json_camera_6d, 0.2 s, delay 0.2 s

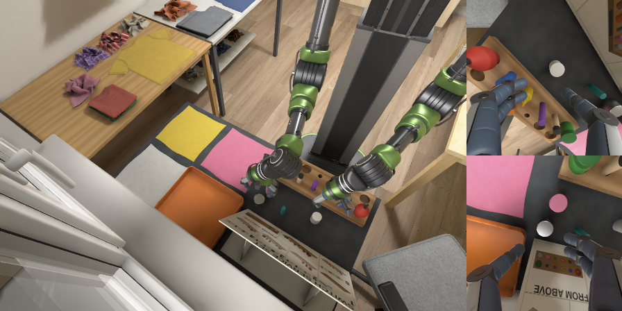R 95 126 932, 6 52 85, 97 18 -18, 62, tips 0 -40 145, 12 39 147, -12 39 146. L 337 168 899, 8 51 86, -98 18 -2, 53, tips 0 35 145, 12 -34 146, -12 -34 147. Base. Camera 1000, -7 -52 -85
{"right": {"position": [0.095, 0.126, 0.932], "rotation": [0.247, -0.834, 0.493, 0.967, 0.179, -0.182], "gripper": 0.062, "thumb": [0.000, -0.040, 0.145], "index": [0.012, 0.039, 0.147], "middle": [-0.012, 0.039, 0.146]}, "left": {"position": [0.337, 0.168, 0.899], "rotation": [0.163, 0.840, -0.518, -0.984, 0.179, -0.020], "gripper": 0.053, "thumb": [0.000, 0.035, 0.145], "index": [0.012, -0.034, 0.146], "middle": [-0.012, -0.034, 0.147]}, "base": [0.000, 0.000, 0.000]}

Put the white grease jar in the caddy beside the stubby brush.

{"right": {"position": [0.095, 0.125, 0.932], "rotation": [0.247, -0.834, 0.493, 0.967, 0.179, -0.182], "gripper": 0.062, "thumb": [0.000, -0.040, 0.145], "index": [0.012, 0.039, 0.147], "middle": [-0.012, 0.039, 0.146]}, "left": {"position": [0.313, 0.209, 0.922], "rotation": [0.164, 0.839, -0.519, -0.984, 0.177, -0.024], "gripper": 0.053, "thumb": [0.000, 0.036, 0.145], "index": [0.012, -0.035, 0.146], "middle": [-0.012, -0.035, 0.147]}, "base": [0.000, 0.000, 0.000]}
